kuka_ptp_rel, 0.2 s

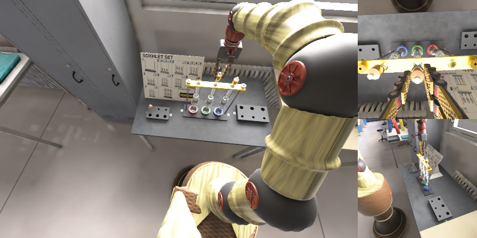R joints -15 9 23 83 0 65 4, 596 155 1171, 0 0 -100, -19 98 0, 28. Torso joints 268. Base. Camera 36 211 1736, 40 12 -91, 29 -96 0

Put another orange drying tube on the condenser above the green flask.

PTP_REL {A1 0.00, A2 0.02, A3 0.27, A4 0.25, A5 0.00, A6 -0.55, A7 0.00}
GRIP(24.5)
